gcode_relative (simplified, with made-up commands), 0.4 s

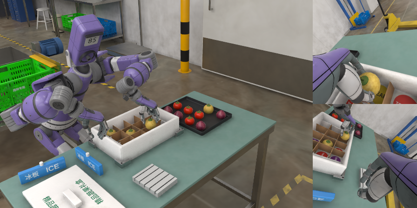R 479 -391 233, 0 0 -100, 62 78 0, 14, tips 15 32 124, 21 62 125, 4 62 125, -13 62 122. L 534 -39 117, 8 -7 -99, -87 -49 -3, 28, tips 15 -17 125, 15 -75 125, 6 -45 63, -10 -43 56. Base. Camera 1194 -1212 905, -42 79 -46, 89 45 -4

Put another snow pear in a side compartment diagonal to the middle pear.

T1 G91 G1 X0.0 Y0.0 Z0.0 A0.0 B0.0 C0.0 S14.0
T2 G91 G1 X-0.9 Y-0.3 Z-10.9 A0.0 B0.0 C0.0 S12.6
